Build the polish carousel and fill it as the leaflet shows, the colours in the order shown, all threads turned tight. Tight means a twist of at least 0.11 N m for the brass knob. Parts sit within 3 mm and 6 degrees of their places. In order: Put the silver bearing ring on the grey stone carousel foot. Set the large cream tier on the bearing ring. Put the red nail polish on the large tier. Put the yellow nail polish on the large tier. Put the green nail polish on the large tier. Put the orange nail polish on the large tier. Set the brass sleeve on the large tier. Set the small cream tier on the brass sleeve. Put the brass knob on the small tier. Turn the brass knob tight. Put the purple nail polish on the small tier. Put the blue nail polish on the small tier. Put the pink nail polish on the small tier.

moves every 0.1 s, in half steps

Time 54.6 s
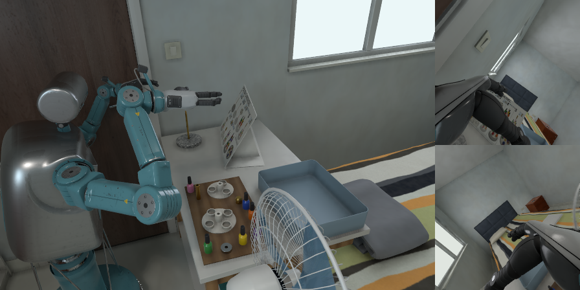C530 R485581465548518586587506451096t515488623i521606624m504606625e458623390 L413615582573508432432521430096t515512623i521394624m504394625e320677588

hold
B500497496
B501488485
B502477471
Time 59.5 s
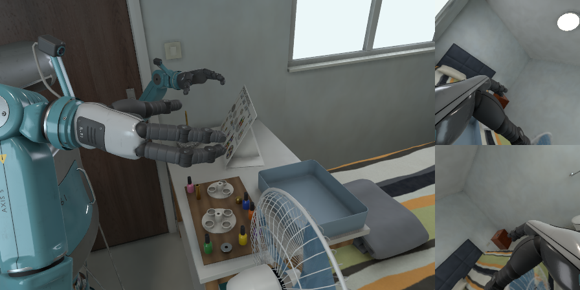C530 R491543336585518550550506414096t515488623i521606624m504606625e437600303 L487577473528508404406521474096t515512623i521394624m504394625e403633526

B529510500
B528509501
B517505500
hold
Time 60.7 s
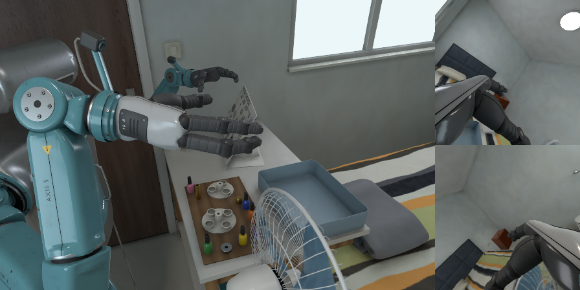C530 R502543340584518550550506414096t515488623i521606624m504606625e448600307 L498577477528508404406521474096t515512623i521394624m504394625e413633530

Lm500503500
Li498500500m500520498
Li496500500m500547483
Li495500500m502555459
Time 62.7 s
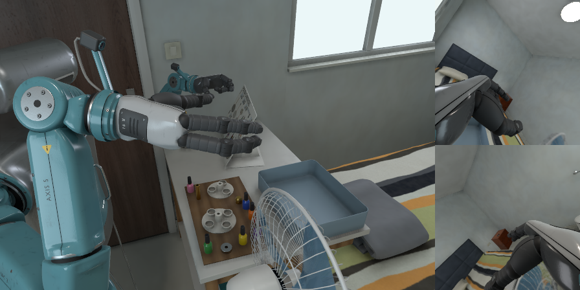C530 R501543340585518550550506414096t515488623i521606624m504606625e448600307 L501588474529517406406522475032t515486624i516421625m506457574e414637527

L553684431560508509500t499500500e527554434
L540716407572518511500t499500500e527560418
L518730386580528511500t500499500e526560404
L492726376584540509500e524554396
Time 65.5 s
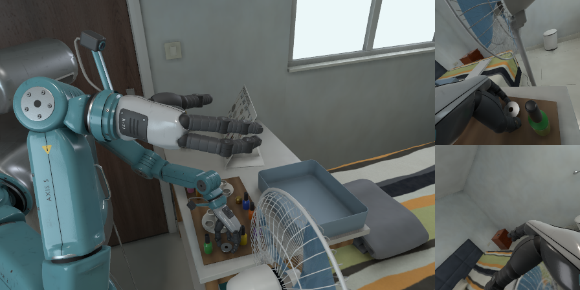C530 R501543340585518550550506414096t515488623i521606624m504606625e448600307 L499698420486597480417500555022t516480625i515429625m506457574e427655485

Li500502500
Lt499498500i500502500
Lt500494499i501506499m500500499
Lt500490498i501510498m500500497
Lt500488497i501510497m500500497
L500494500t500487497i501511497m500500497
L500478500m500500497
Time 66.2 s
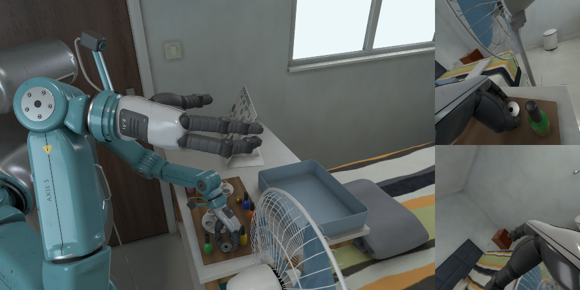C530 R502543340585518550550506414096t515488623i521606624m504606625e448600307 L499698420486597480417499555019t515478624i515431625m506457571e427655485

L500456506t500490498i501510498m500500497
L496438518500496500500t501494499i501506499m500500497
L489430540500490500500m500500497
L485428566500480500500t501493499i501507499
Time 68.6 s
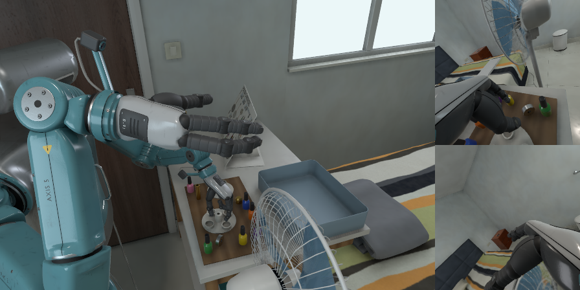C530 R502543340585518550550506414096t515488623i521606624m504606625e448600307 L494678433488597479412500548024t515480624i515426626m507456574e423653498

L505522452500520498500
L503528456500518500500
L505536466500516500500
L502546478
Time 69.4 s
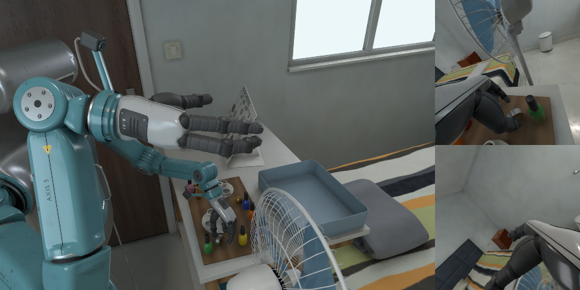C530 R502543340585518550550506414096t515488623i521606624m504606625e448600307 L495692424486597481419500559025t515481624i515426626m507456574e425655490

L514506492
L514500490
L514500490
L514500492500502500500
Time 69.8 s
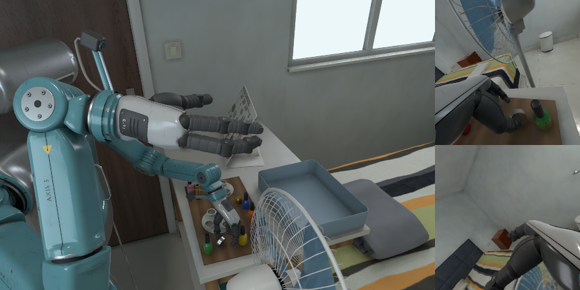C530 R502543340585518550550506414096t515488623i521606624m504606625e448600307 L498693422486597481419500559025t515481624i515426626m507456574e428654487

L512498492
L508484496500500500500
L500468502
L486456512500498500500t500505500i500495500
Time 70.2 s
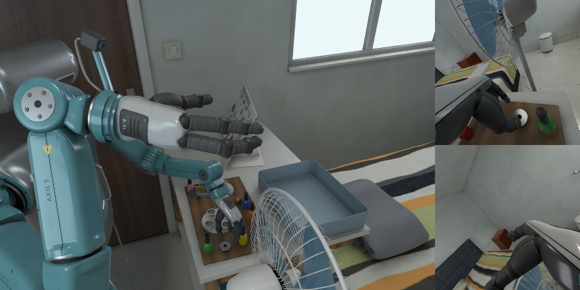C530 R502543339585518550550506414096t515488623i521606624m504606625e448600307 L499688422486597481420500559025t515481624i515425626m507456574e430653487

L472454522500494500500
L468462523500492500500
L472474522500494500500
L482486514500496500500
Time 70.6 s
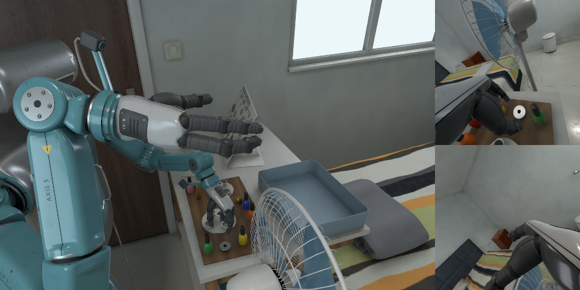C530 R502543340584518550550506414096t515488623i521606624m504606625e448600307 L494681426487597480417501556032t515485624i515421626m507456574e426654493

L492494506
hold
hold
hold
L504510496
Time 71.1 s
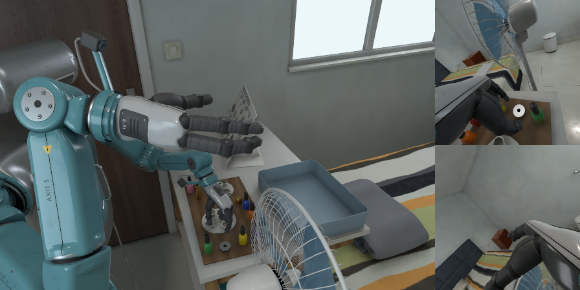C530 R502543340585518550550506414096t515488623i521606624m504606625e448600307 L493681426487597480417500555032t515485624i515421626m507456574e425654493

L510522490
L516538484500500502500
L520550478
L518550480
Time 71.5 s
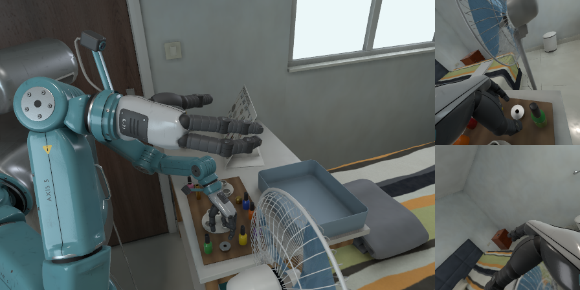C530 R502543340585518550550506414096t515488623i521606624m504606625e448600307 L496688423486597480417499555032t515485624i515421626m507456574e426655490

L512542486
L508534494
L504528496t500496500i500503500
L502524498t500494500i500505500
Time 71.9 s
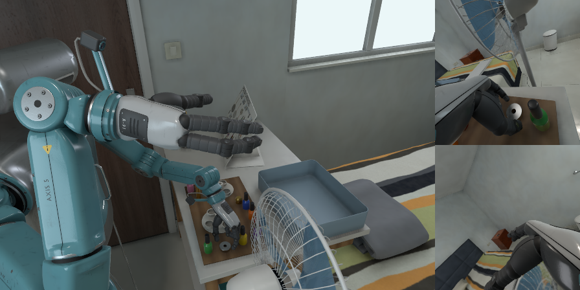C530 R502543340585518550550506414096t515488623i521606624m504606625e448600307 L498696421486597480417499555031t515485624i515421626m507456574e426655486

L500520498t500494500i500505500
Lt500496500i500506500
Lt500496500i500506500
Li500506500
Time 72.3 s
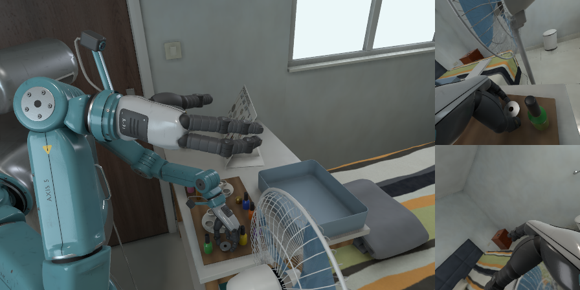C530 R502543340585518550550506414096t515488623i521606624m504606625e448600307 L498698421486597480417500555022t515479624i515428626m507456574e426656486

Lt500501500i500502500
Lt500497499i501505499m500500499
Lt500492499i501509498m500500497
Lt501489498i501510498
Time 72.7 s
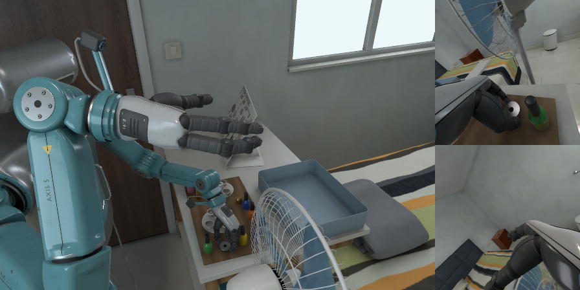C530 R502543340584518550550506414096t515488623i521606624m504606625e448600307 L498698421486597480417500555020t515479624i515430625m507456573e426656486

Li501509498m500500497
Lt501488498i501511498m500500497
L500492500m500500497
L500478500m500500497
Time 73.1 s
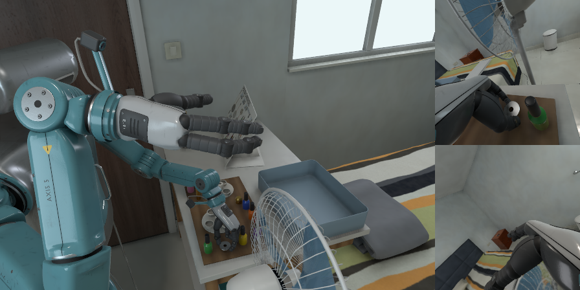C530 R502543340584518550550506414096t515488623i521606624m504606625e448600307 L498698421486597480417500555019t515477624i515430626m507456569e426656486

L500458502t501489498m500500497
L500438506
L498426512m500500497
L496424524500498502500
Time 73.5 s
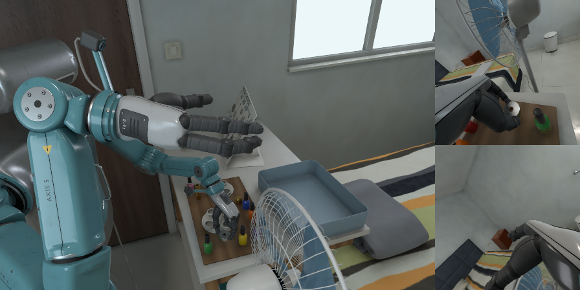C530 R502543340584518550550506414096t515488623i521606624m504606625e448600307 L498686423487597480417500555019t516477624i515430626m507456566e428654488

L489428544500490502500
L483430564500480500500m500499498
L479436582500474500500
L478442594500472500500
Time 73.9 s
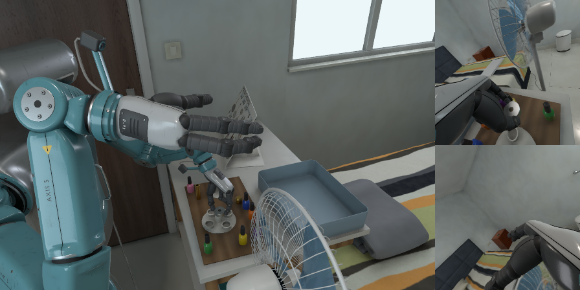C530 R502543340584518550550506414096t515488623i521606624m504606625e448600307 L494670437490597478409500542020t516477624i515430626m507455563e425652498

L476448598500472502500
L474450600500472502500
L474450600500472502500
L474450600500474500500
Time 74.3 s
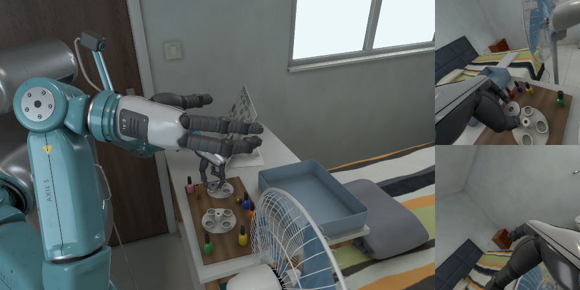C530 R502543340584518550550506414096t515488623i521606624m504606625e448600307 L489659458495597476403500523020t516477624i515430626m507455563e418649511

L476450600500474500500
L476452600500474502500
L476454600500474502500
L474456602502474502500
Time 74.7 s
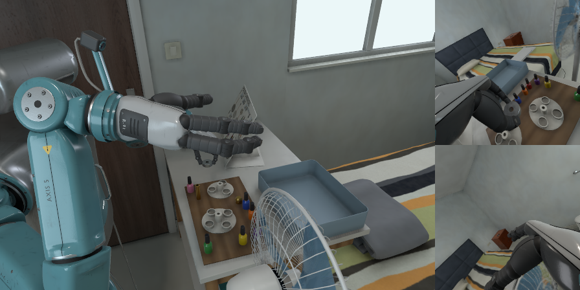C530 R502543340584518550550506414096t515488623i521606624m504606625e448600307 L484649479499597475400500504020t516477624i515430626m507455563e410644523

L474460604502472502500
L474462604500472500500e455478535
L474466604500472500500
L474470606500472500500
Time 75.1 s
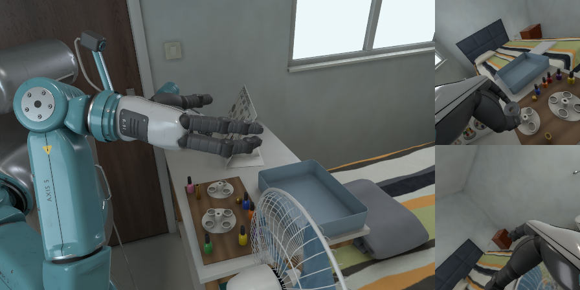C530 R502543340584518550550506414096t515488623i521606624m504606625e448600307 L479641501504597475401500483020t516477624i515430626m507455563e400639531

L472476608502472502500
L472480608502472502500t500490498
L474484608502472500500
L474488610502470500500
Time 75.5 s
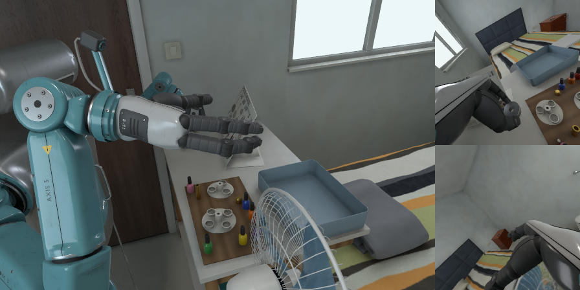C530 R502543340584518550550506414096t515488623i521606624m504606625e448600307 L473637524509597477407500464020t515477624i515430626m507455563e391636534

L472492610500470502500
L472498610500470502500
L472504610502470500500
L472508610502472500500
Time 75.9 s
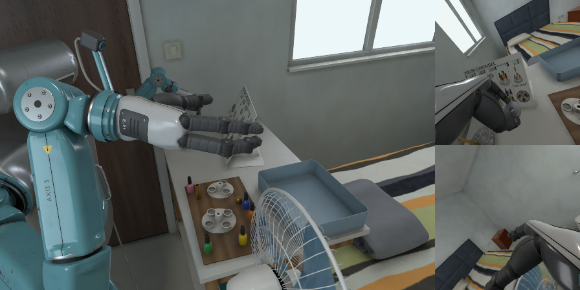C530 R502543340584518550550506414096t515488623i521606624m504606625e448600307 L467636547514597479417500444020t515477624i515430626m507455563e386636535

L474510610502472500500
L474514610502472500500
L474518610502472502500
L472518608502472502500
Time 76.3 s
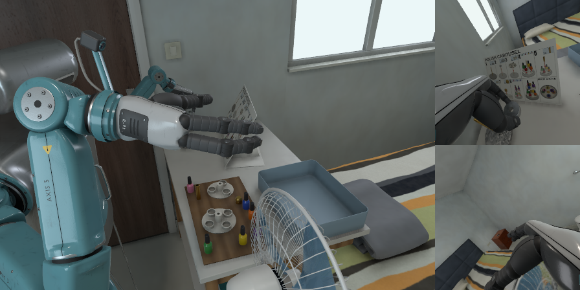C530 R502543340584518550550506414096t515488623i521606624m504606625e448600307 L462639570517597482429499429020t515477624i515430626m507455563e384636535

L472518608502472500500
L474516610502472500500
L474520610502474500500
L474522608502474500500
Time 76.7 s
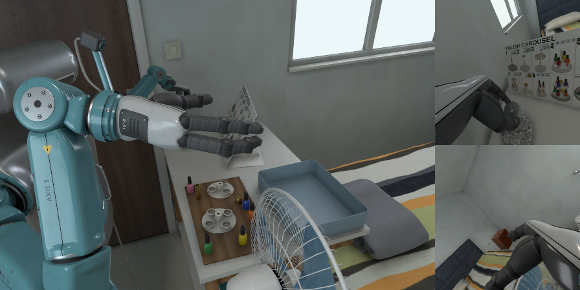C530 R502543340584518550550506414096t515488623i521606624m504606625e448600307 L456643593520597485444499417020t515477624i515430626m507455563e385632538

L476526596502478500500
L483526580502486500500
L487524556502492502500
L493520534
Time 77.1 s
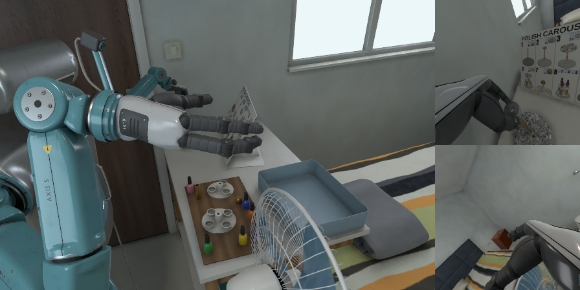C530 R502543340584518550550506414096t515488623i521606624m504606625e448600307 L452648608521597487452499412020t515477624i515430626m507455563e387627540

L498512518
L498506508502500500500
hold
L500502500502500500500
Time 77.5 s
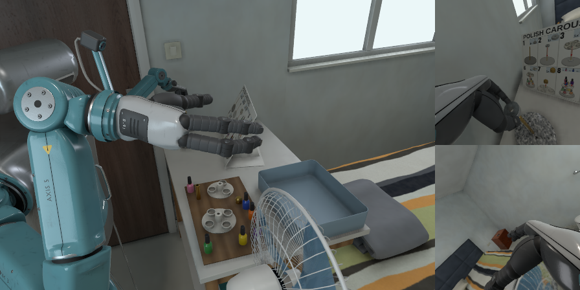C530 R502543340584518550550506414096t515488623i521606624m504606625e448600307 L452649609521597488452499412020t515477624i515430626m507455563e387626540

hold
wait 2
L500502500
L502506500498500500500
L502510500498500498500
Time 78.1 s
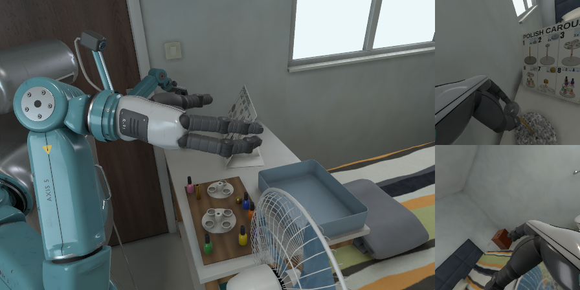C530 R502543340585518550550506414096t515488623i521606624m504606625e448600307 L452649609521597489452500412020t515477624i515430626m507455563e388626540

L502510500498500498500
L502510498
L502510498498500500500
L500512500
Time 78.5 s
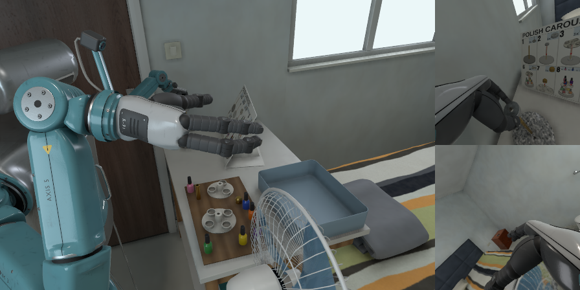C530 R502543340585518550550506414096t515488623i521606624m504606625e448600307 L452652609522597487452499412020t515477624i515430626m507455563e388627540

L500512500
L500510500
L500510500
L500512500
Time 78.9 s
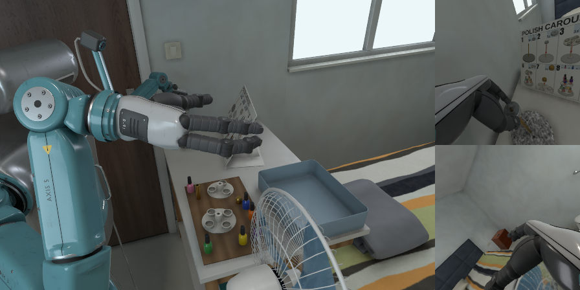C530 R502543340584518550550506414096t515488623i521606624m504606625e448600307 L452654609522597487452499412020t515478624i515431626m507455563e388628539

L500512500
L500512500
L500512500
L500498500
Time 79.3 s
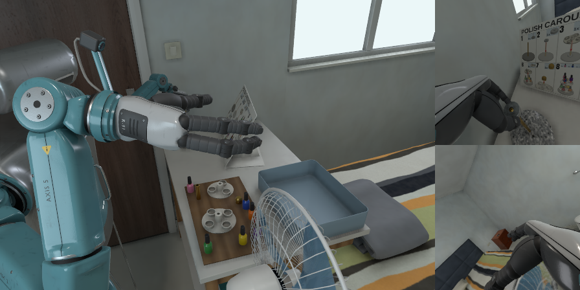C530 R501543339585518550550506414096t515488623i521606624m504606625e448600307 L452656609522597487452498412020t515478624i515431626m507455563e388629539

Lt499489498i502511497
hold
hold
hold
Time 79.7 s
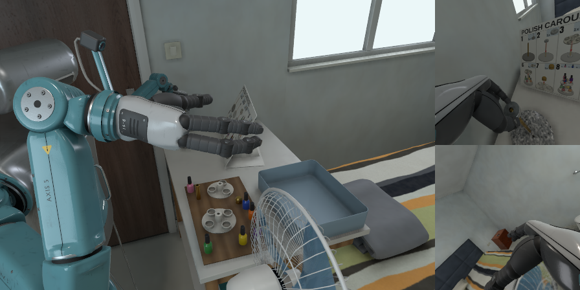C530 R502543339585518550550506414096t515488623i521606624m504606625e448600307 L452655609522597487452499412020t514478624i516431625m507455563e388629539

hold
L500502502498500496500
L498506502496500490500
L496510502490500482500
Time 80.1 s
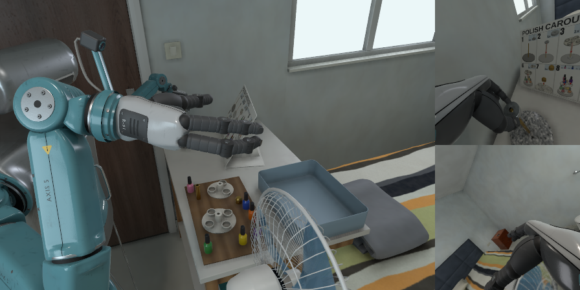C530 R502543339585518550550506414096t515488623i521606624m504606625e448600307 L452655609524596486452499412020t514478624i516432625m507455563e388629539

L496518502486500478500t502489498i501510498
L496524504484500474500
L496530502486500474500
L498552502492500484500
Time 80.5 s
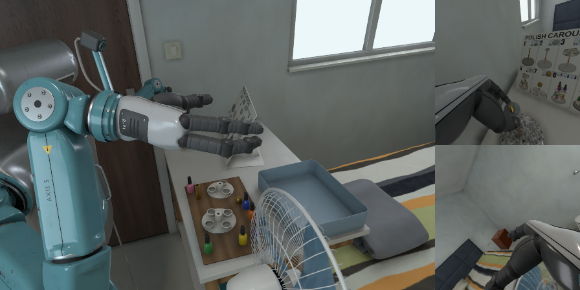C530 R502543339584518550550506414096t515488623i521606624m504606625e448600307 L452660609541588476452499412021t515479624i515432625m507455563e388632537

L500576502
L502586500
L500588500
L500588500
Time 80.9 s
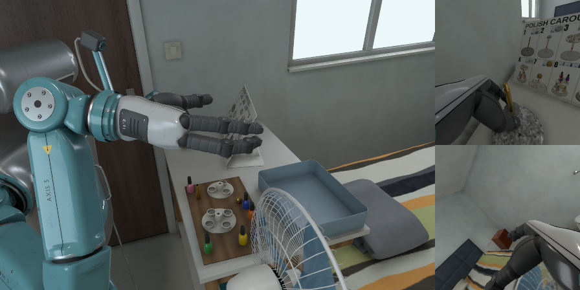C530 R502543340584518550550506414096t515488623i521606624m504606625e448600307 L452674609543586475452498412021t515479624i515432625m507455563e391636535

L500584500
L500568500
L500550502
L500532502t502487498i501509498
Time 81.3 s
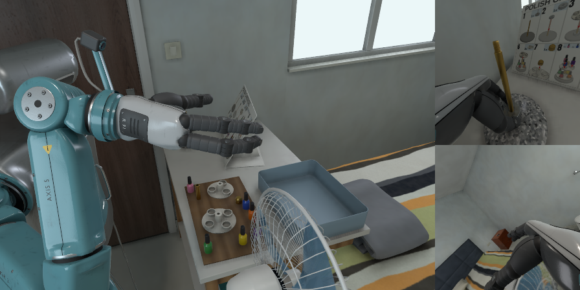C530 R502543340584518550550506414096t515488623i521606624m504606625e448600307 L452690609543586475452498412020t515479624i515432625m507455563e396634535

L500522500t502488498
L500512500
hold
hold
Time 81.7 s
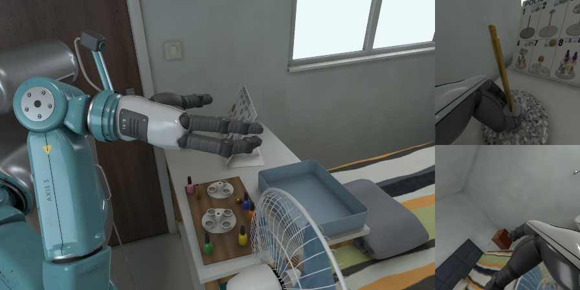C530 R502543340585518550550506414096t515488623i521606624m504606625e448600307 L452694609543587475452499412020t516478625i515432625m507455563e398632536

hold
Lt500491498i501507498
Lt500497500i500502500
Lt500501500i500499500
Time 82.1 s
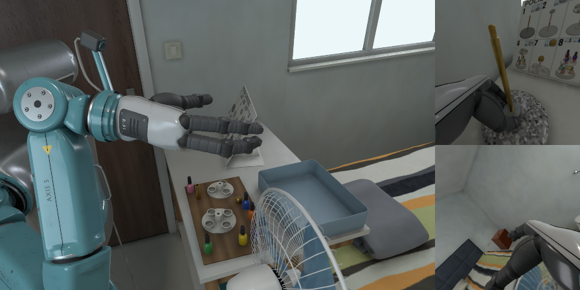C530 R502543339585518550550506414096t515488623i521606624m504606625e448600307 L452694609543587475452499412022t516479625i515431626m507455563e398632536

Lt500501500i500499500
L500500500t500502500i500498500
Lt500502500i500497500
Lt500505500i500493500m500500502
Lt500504500i500493500m500501506
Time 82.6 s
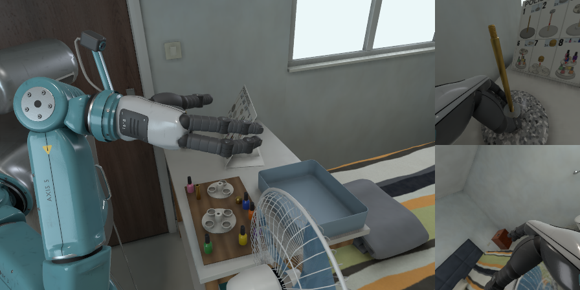C530 R502543340585518550550506414096t515488623i521606624m504606625e448600307 L452694609543587475452499412027t515483625i515427625m507455563e397632536

Lt500501500i500496500
Lm500500506
L500492500m500500506
L500478500
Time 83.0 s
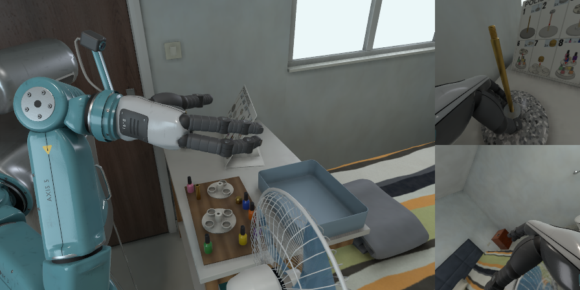C530 R502543340585518550550506414096t515488623i521606624m504606625e448600307 L452694609543587475452499412030t515484625i515423625m507456571e397633536

L500458500
L500440500
L500428500
L500422500
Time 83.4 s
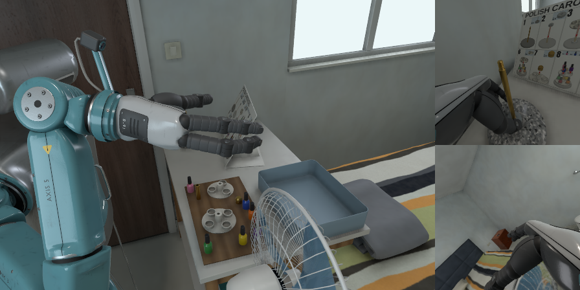C530 R502543340585518550550506414096t515488623i521606624m504606625e448600307 L452682609543587475452499412029t515484625i515423625m507456574e392636535

L502420498
L502422496
L502426488t500498500i500502500
L504428476t500494499i500506499m500500499
